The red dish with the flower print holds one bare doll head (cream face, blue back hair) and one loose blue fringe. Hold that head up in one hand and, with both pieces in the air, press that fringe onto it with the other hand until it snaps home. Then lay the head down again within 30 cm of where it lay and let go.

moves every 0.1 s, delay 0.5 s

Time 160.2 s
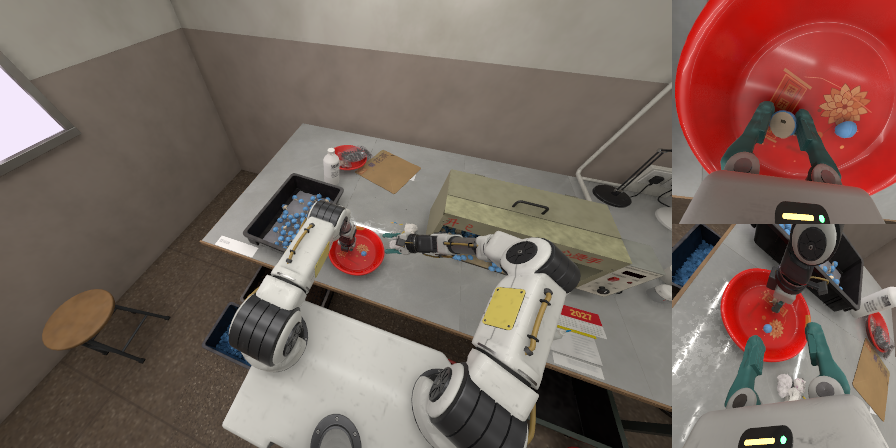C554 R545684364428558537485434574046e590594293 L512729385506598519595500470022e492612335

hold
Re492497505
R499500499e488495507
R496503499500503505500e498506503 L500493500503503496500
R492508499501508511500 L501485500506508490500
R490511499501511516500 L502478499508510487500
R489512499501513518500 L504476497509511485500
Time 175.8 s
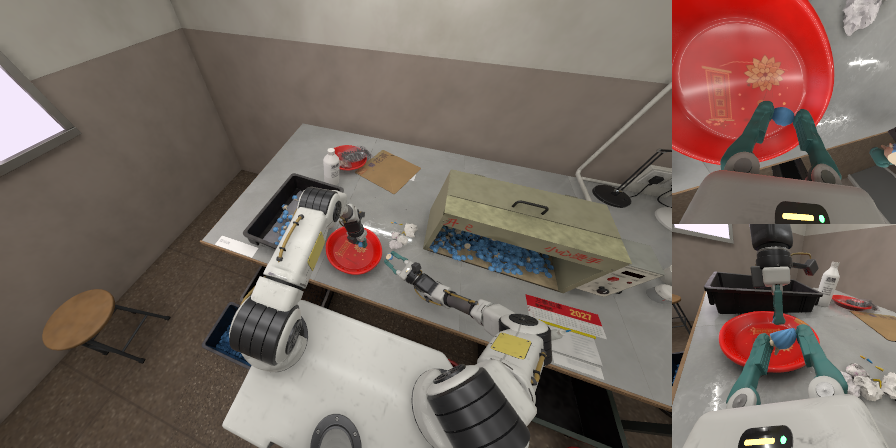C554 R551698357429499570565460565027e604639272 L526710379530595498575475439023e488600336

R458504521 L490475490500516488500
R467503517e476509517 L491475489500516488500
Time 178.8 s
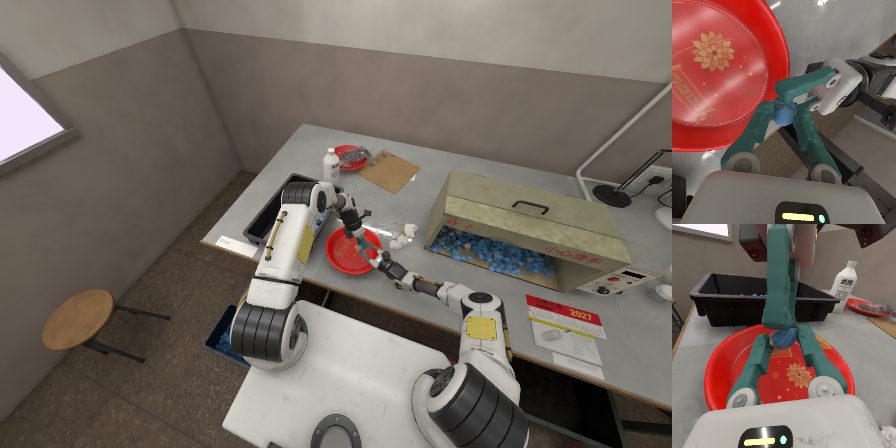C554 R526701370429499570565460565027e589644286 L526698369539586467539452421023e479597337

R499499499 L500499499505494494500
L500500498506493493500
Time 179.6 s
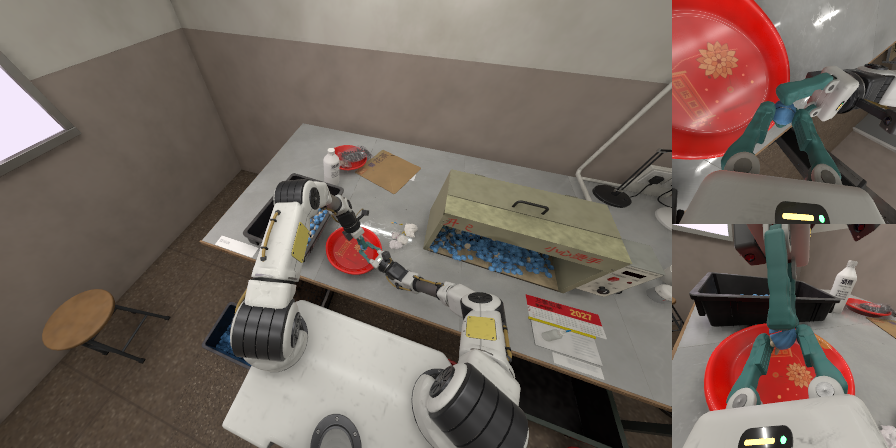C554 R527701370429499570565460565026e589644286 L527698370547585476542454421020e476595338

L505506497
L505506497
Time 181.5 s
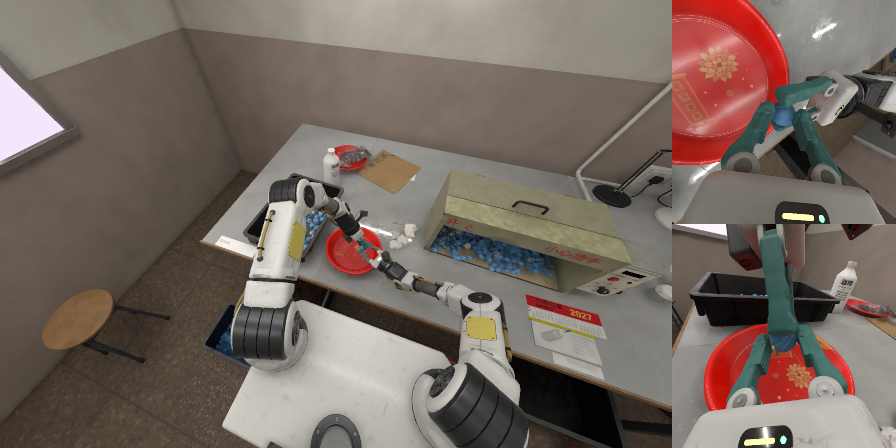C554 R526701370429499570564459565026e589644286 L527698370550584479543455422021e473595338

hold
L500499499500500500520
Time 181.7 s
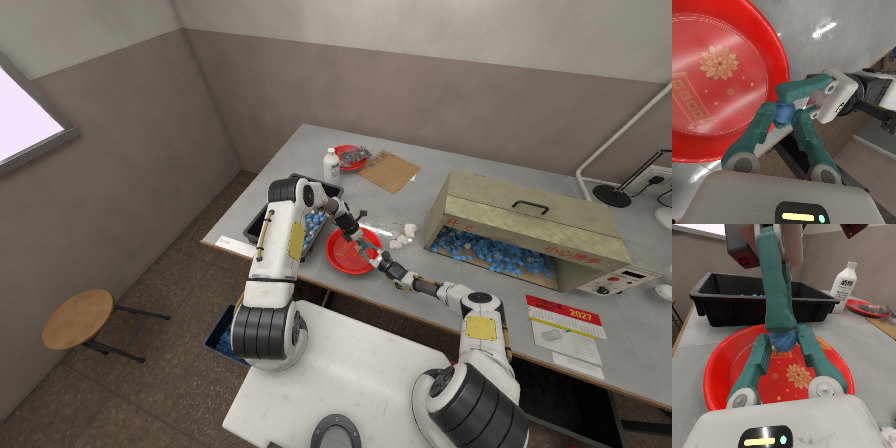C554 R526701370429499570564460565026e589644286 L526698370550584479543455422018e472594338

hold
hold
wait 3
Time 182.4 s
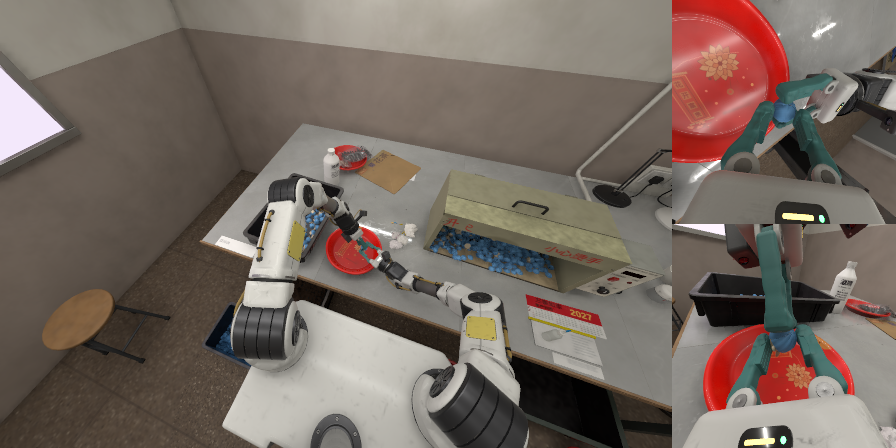C554 R526701370429499570564460565026e589644286 L526698370550584479543455422032e472594338

R499501501496500498500 L477468507
R497507504489499494500 L468464507
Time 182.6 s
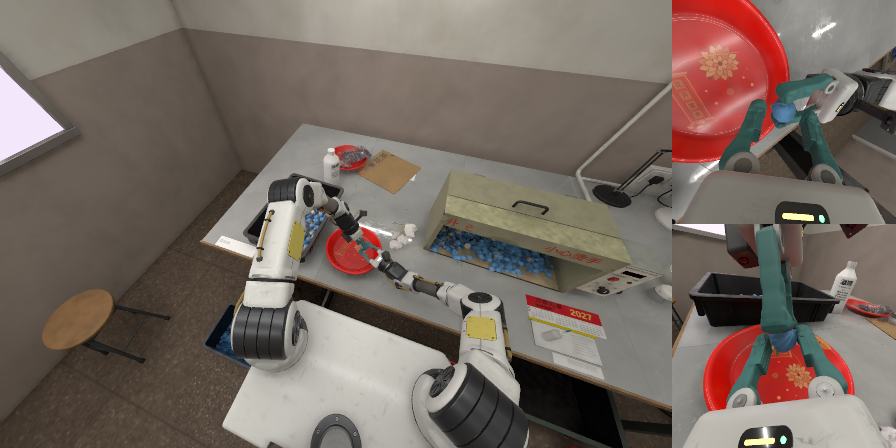C554 R526701370429499570564460565026e589644286 L526698370550584479543455422038e472594338

R496511506484499492500 L459467508500500500530
R497512507482498490500 L453474507
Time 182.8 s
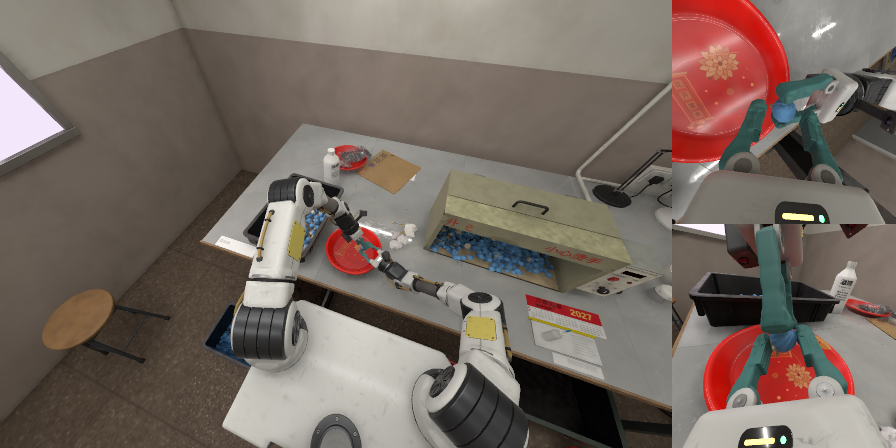C554 R526701370429499570564460565026e589644286 L526698370550584479543455422038e472594338

R497512507481498490500 L451480506
R497513508480498490500 L454484505
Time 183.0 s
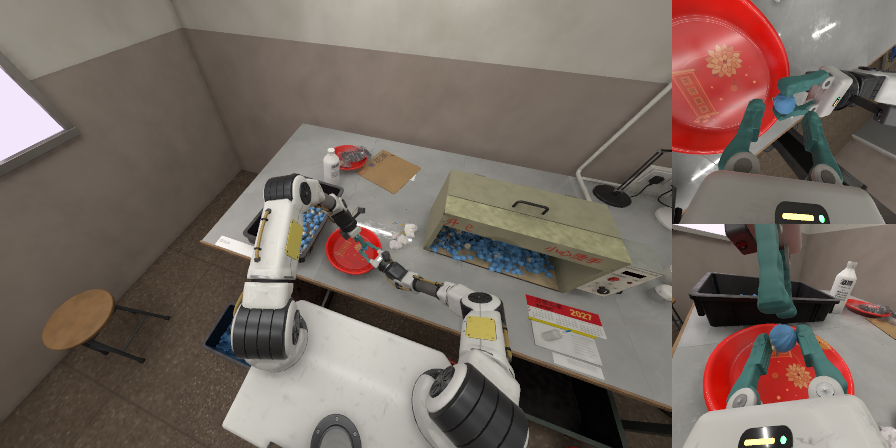C554 R526701370429499570564460565026e588644286 L523693371550584479543455422042e471592337

R496513507480499490500 L466489504
R497512506481499490500 L483494501
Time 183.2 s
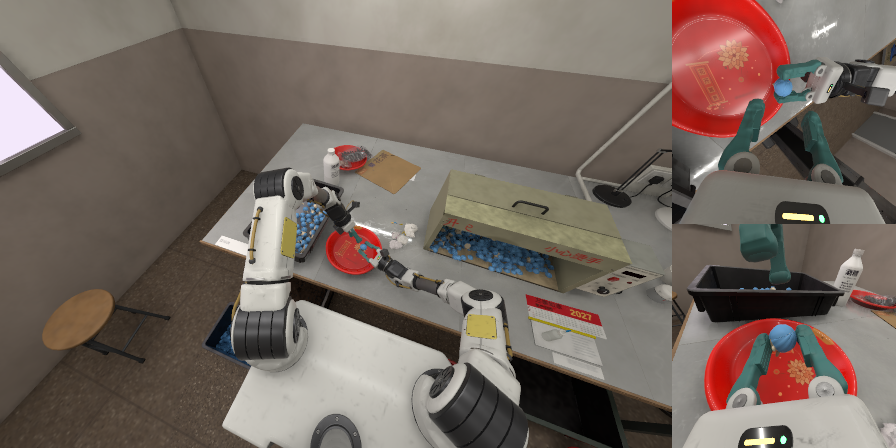C554 R526703372428508569562463569026e589642288 L516686373550584480543455422047e467586336

R497512506481499490500 L496498499
R498512506481498490500
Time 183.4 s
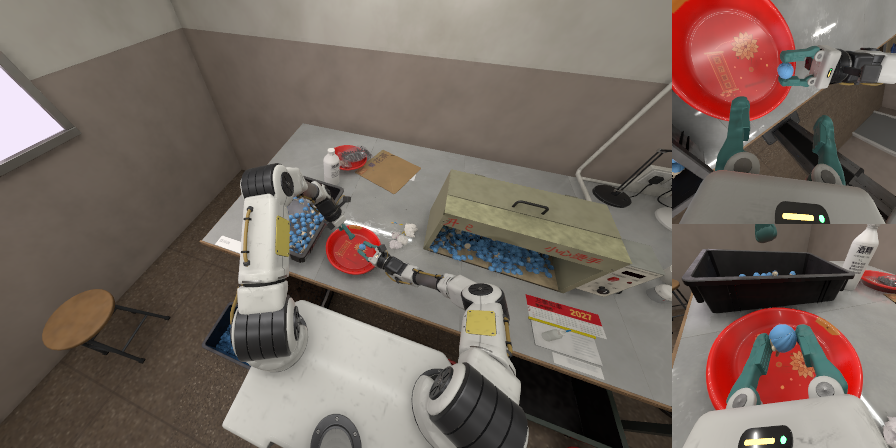C554 R525706373428521566559468574026e588639290 L507682374550584480543455422072e463582334

R498513506481498490500
R498513505481499490500
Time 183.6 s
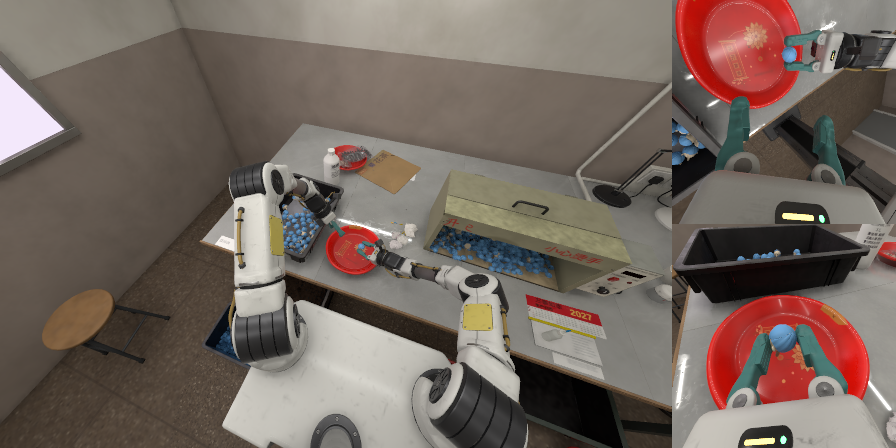C554 R525709375429534562556475579026e586634294 L498679375551584480543455422072e458580332

R496517505484499491500
R495524505491500494500
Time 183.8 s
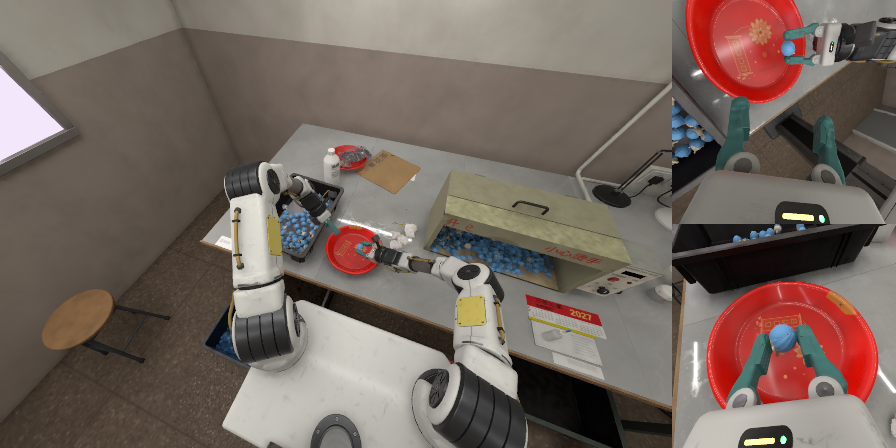C554 R524711376431544557555480581026e583629298 L496678376551584479543455422072e456579331

R495528503496500497500
R497525501
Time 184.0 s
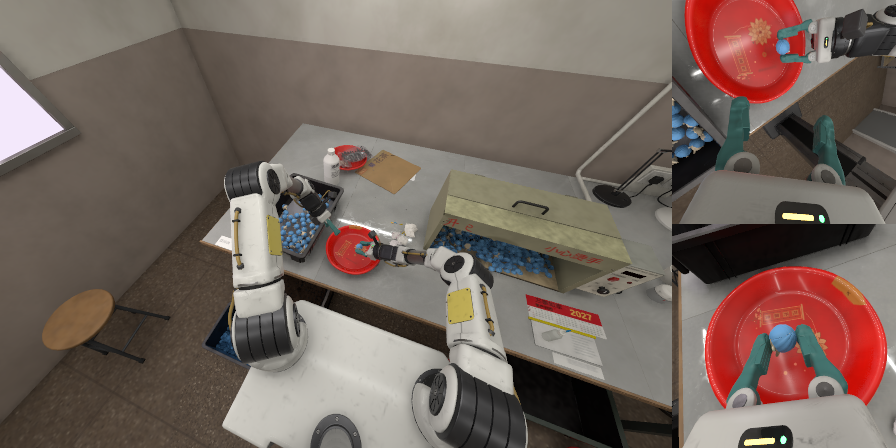C554 R523714377434558548552489585026e575625303 L496678376550584479543455422072e456579331

R498516500
hold
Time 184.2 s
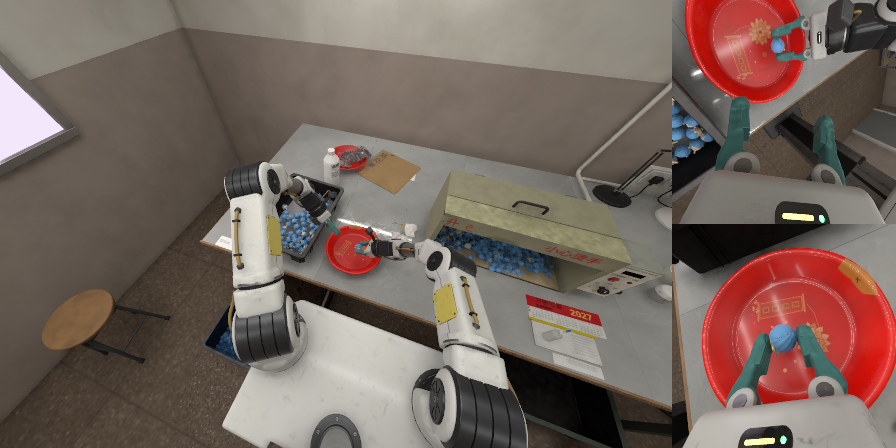C554 R523717379437567539550497586026e566623306 L496678376550584479543455422072e456579331

hold
hold
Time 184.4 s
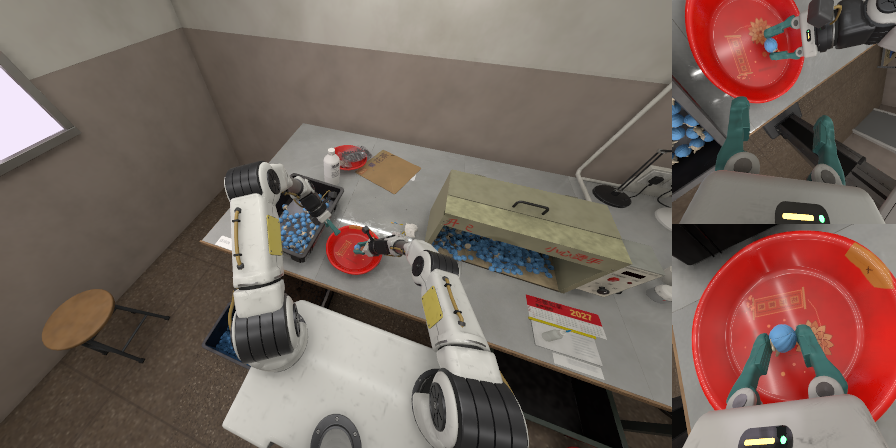C554 R522722380440572535550499587026e559627307 L496678376550584479543455422072e457579331

hold
hold
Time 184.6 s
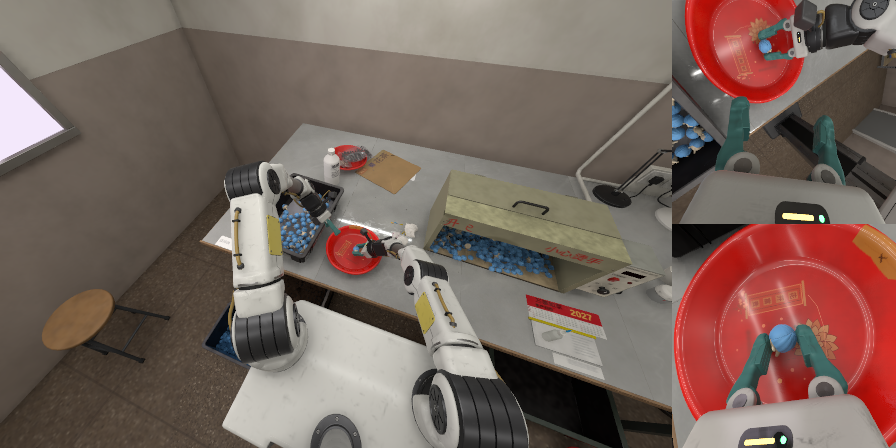C554 R521727381440572534550500587026e555635305 L496678376550584479543455422072e456579331

R502499497
hold
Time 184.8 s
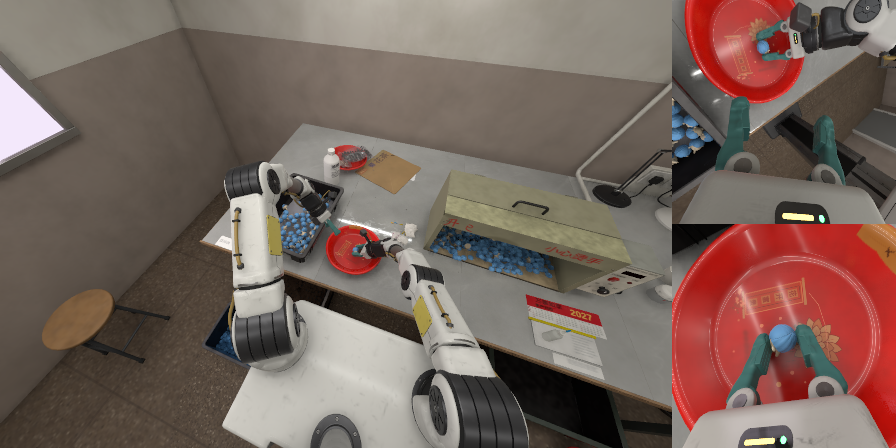C554 R521728381440572535550500587026e554638303 L496678376550584479543455422072e456579331

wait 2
R501499498500500500516
hold
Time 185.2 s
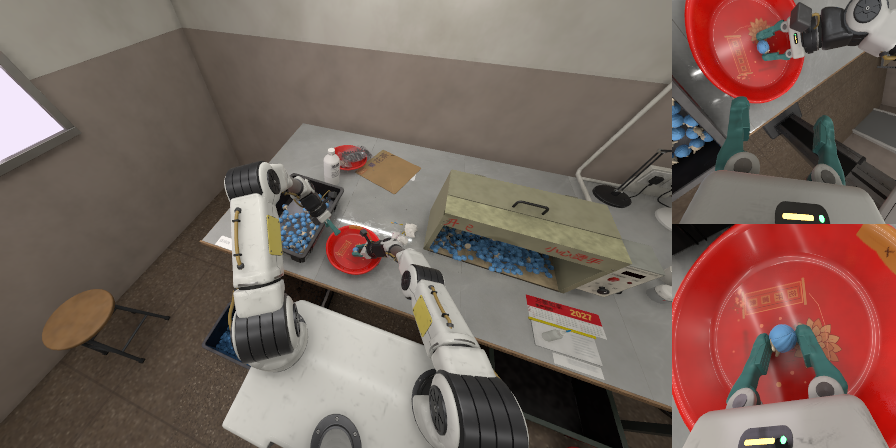C554 R521728381440572535550500587026e554638303 L496678376550584479543455422072e457579331

hold
hold
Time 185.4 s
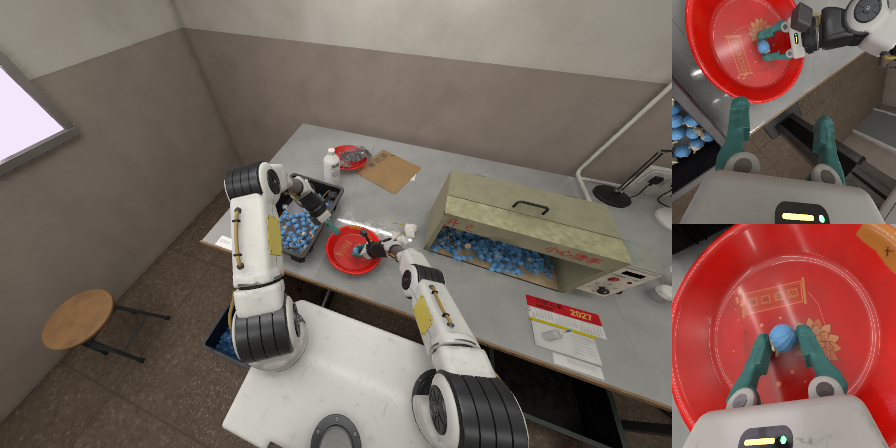C554 R521728381440572535550500586026e554638304 L496678376550584479543455422072e457579331

R500499498
hold
R501496498
R506483496
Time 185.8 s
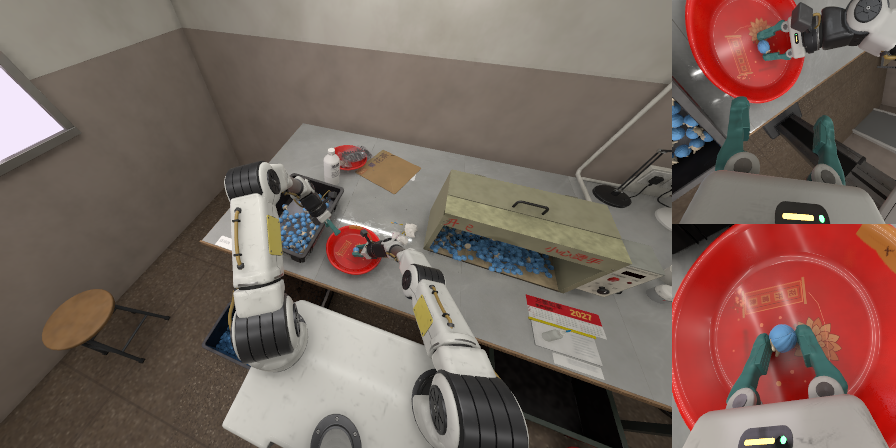C554 R521728381440572535550500587026e554638304 L496678376550584479543455422072e457579332

R511466493
R514452490500500501503
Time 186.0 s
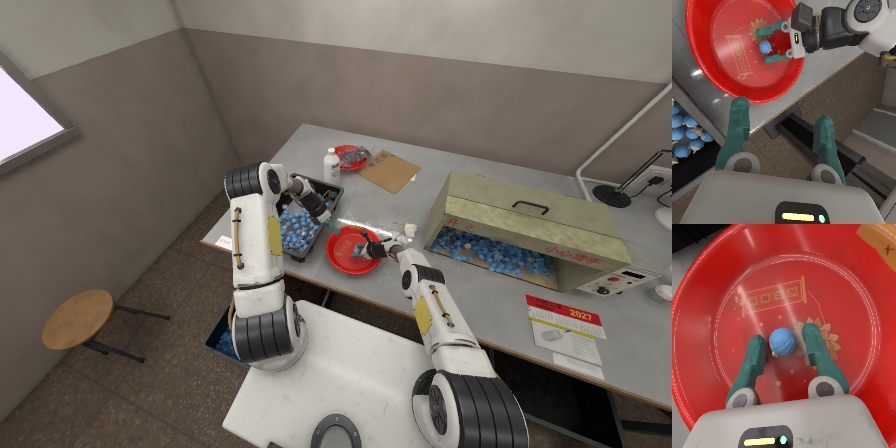C554 R521728381440572535550500586040e554638304 L496678376550584479543455422072e457579331

R517445488500500501530
R517446488
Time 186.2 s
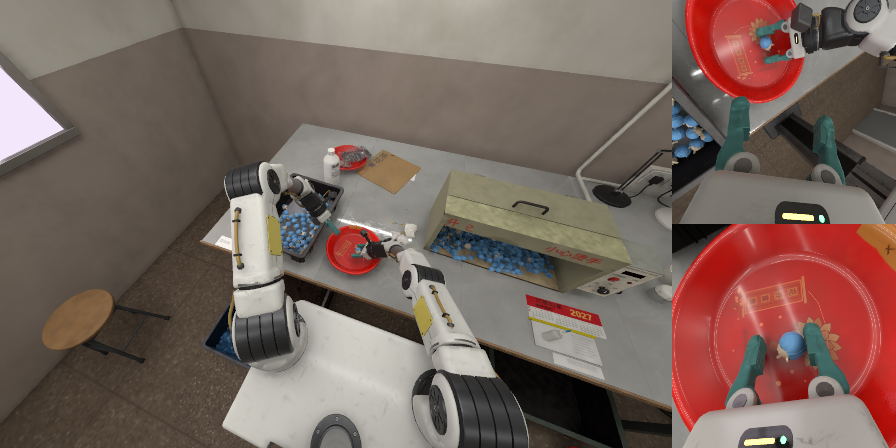C554 R521728380440572535550500586042e554638303 L496678376550584479543455422072e456579331

R515452489
R509470492499499500500
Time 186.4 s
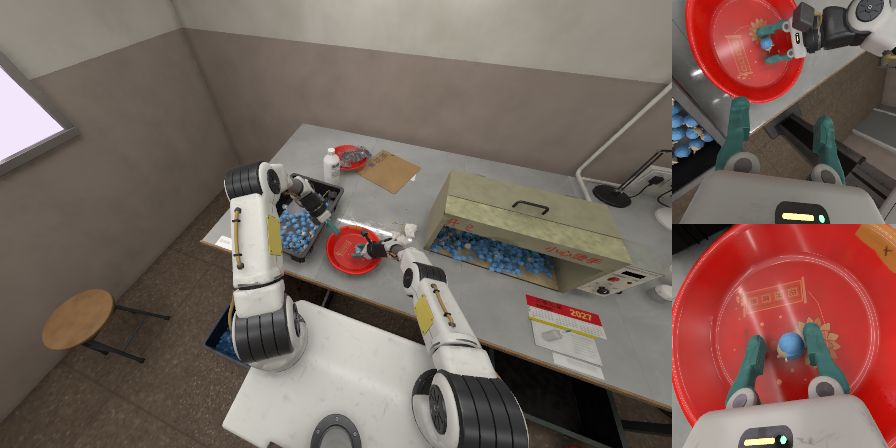C554 R522728380440572535550500586042e556634305 L496678376550584479543455422072e457579331

hold
hold
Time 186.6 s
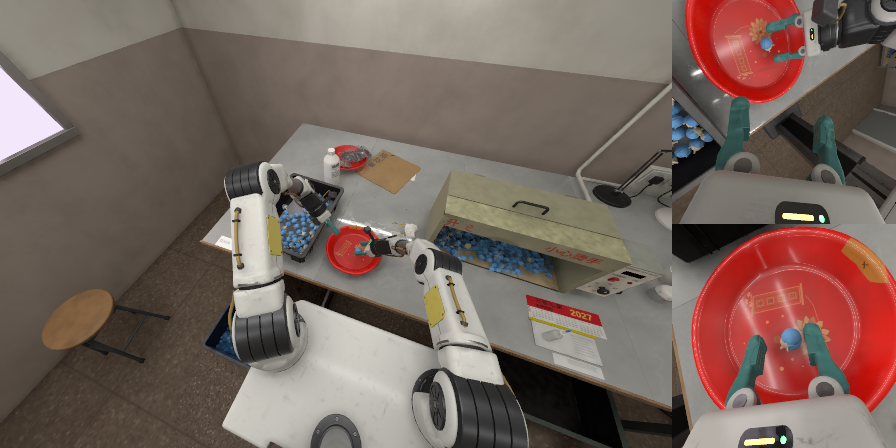C554 R525718379440572536551500586042e561622307 L496678376550584479543455422072e456579331

hold
hold
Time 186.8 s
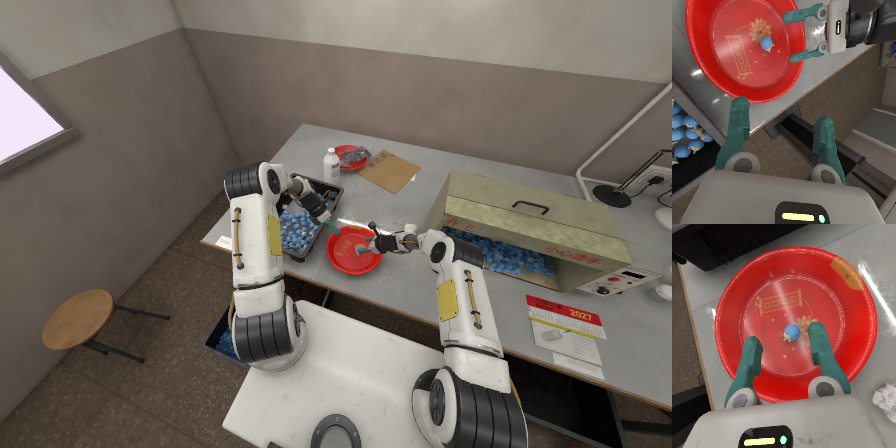C554 R528707377440572536551499586063e566610307 L496678376550584479543455422072e456579331

hold
hold
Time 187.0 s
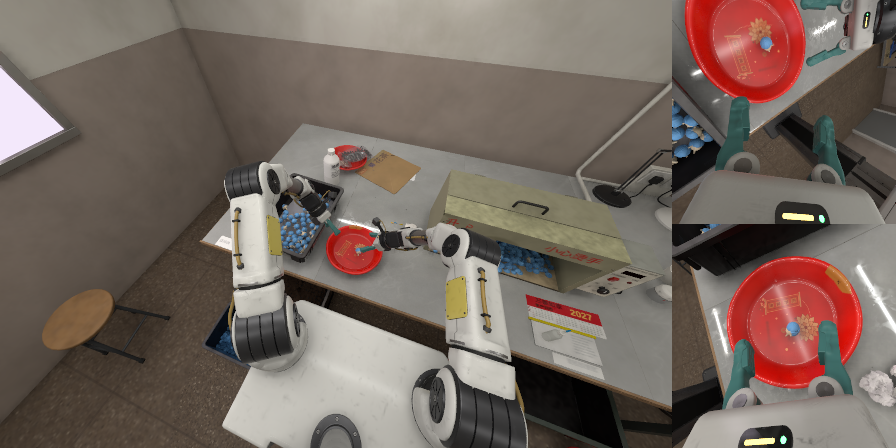C554 R530701375440572536551499586072e568603306 L496678376550584479543455422072e456579332

hold
hold
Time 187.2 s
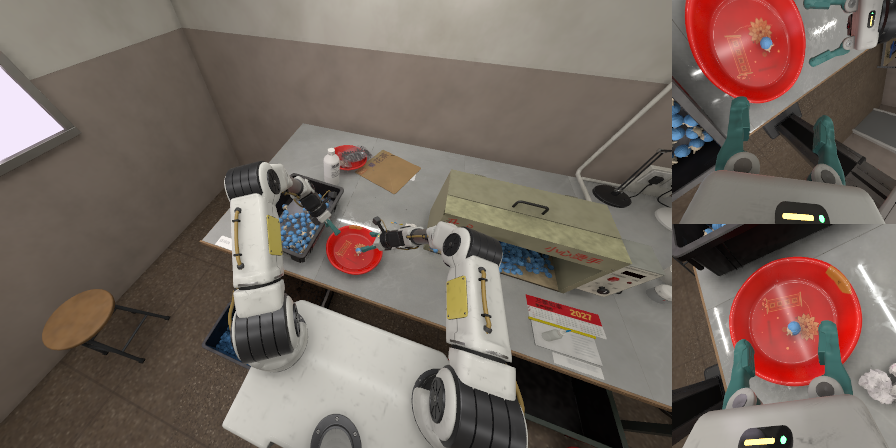C554 R530700375440572535550500586072e568602306 L496678376550584479543455422072e456579332

R500499500
hold
hold
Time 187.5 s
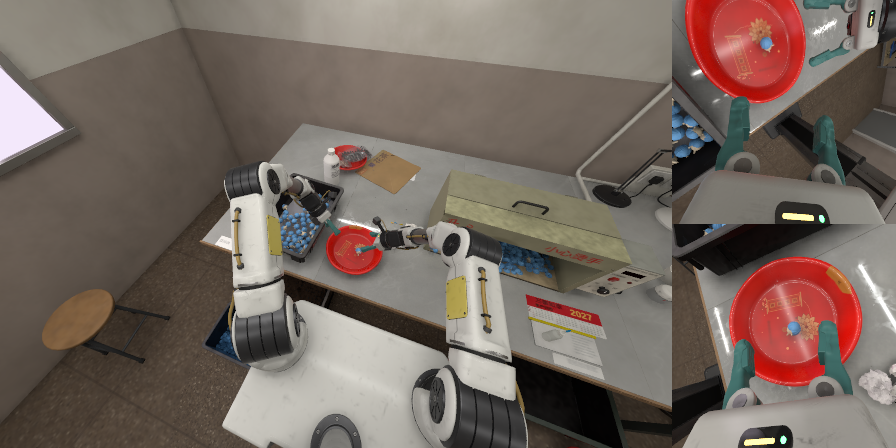C554 R530700375440572535550500586072e568602306 L496678376550584479543455422072e456579331

hold
hold
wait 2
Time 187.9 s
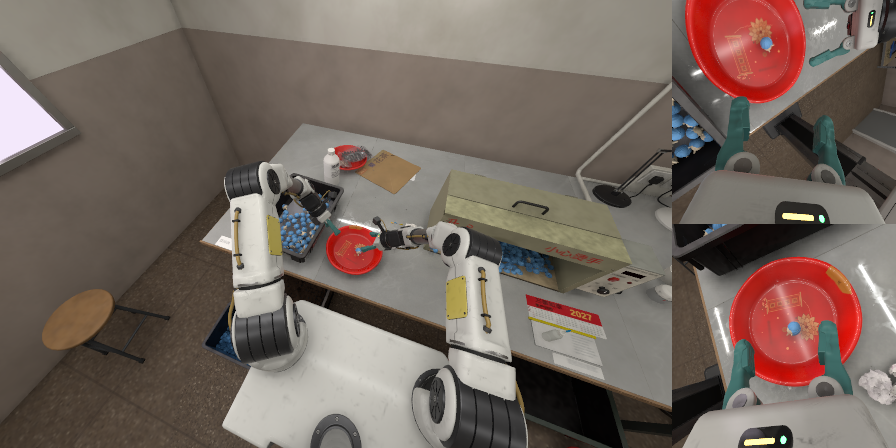C554 R530700375440572535550500586072e568602306 L496678376550584479543455422072e456579331

hold
hold
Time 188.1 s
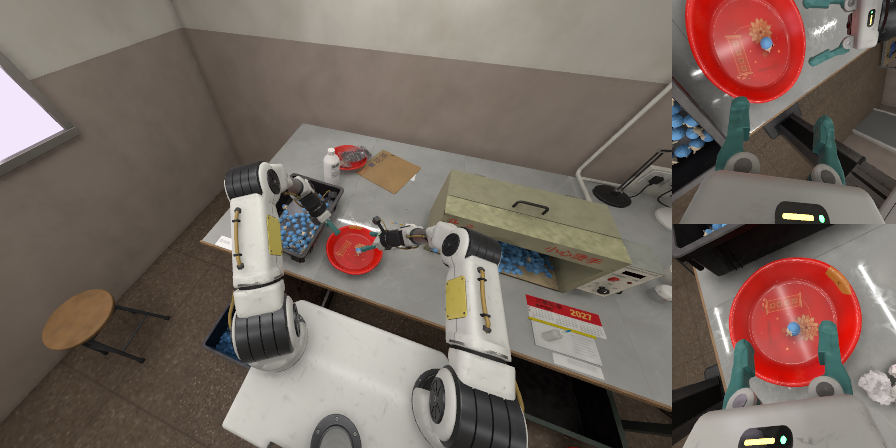C554 R530700375440572535550500587072e568602306 L496678376550584479543455422072e456579331

hold
hold
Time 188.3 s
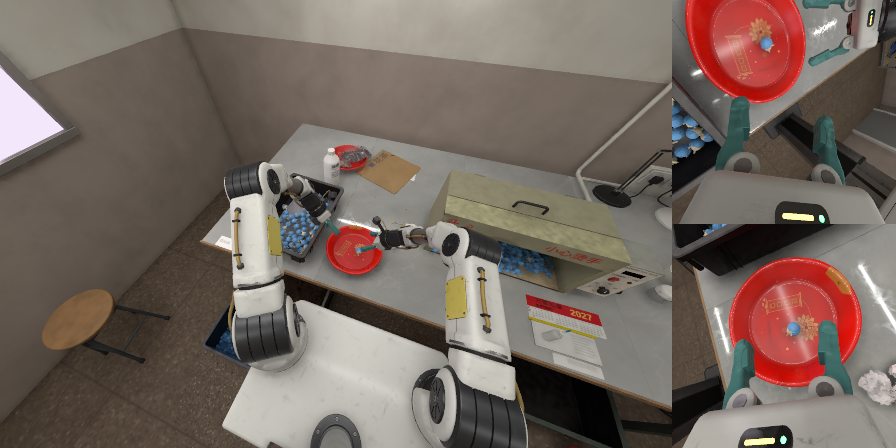C554 R530700375440572535550500586072e568602306 L496678376550584479543455422072e456579331

hold
hold
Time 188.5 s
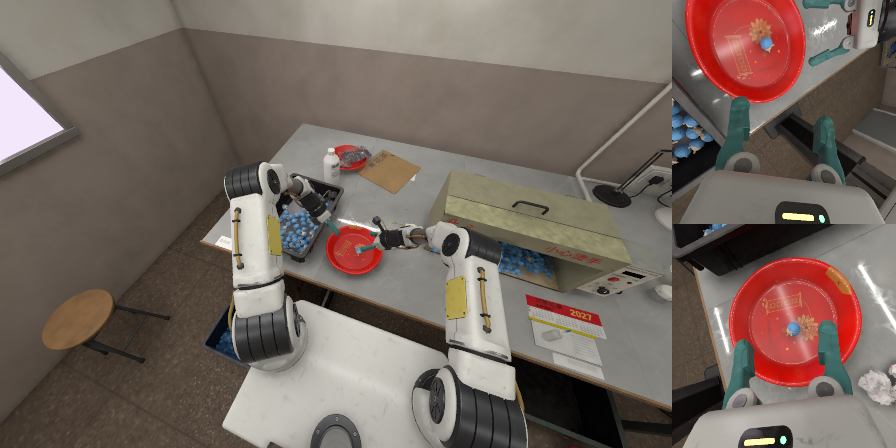C554 R530700375440572535550500586072e568602306 L496678376550584479543455422072e456579331

hold
hold
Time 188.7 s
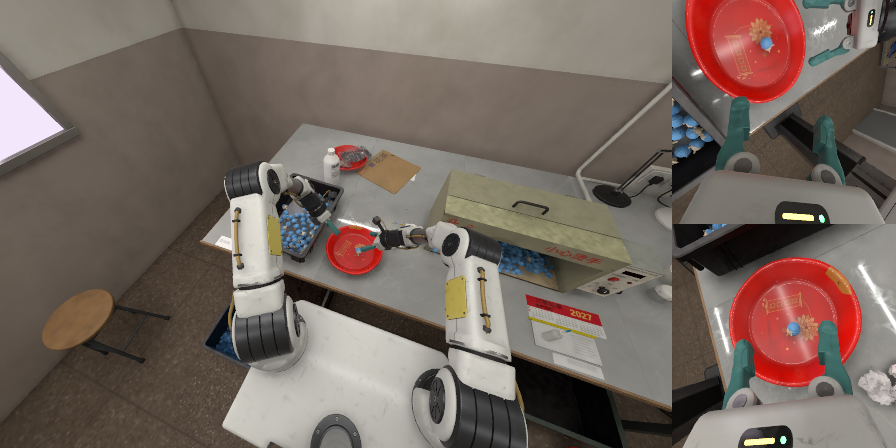C554 R530700375440572535550500586072e568602306 L496678376550584479543455422072e456579331

done
